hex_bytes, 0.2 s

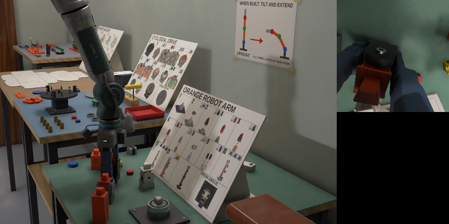R -169 534 1207, 1 100 1, 12 -1 99, 43. Base. Camera 567, 0 27 96, 100 0 0

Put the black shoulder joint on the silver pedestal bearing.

6FD7636887DC7D7ACCA18800800800
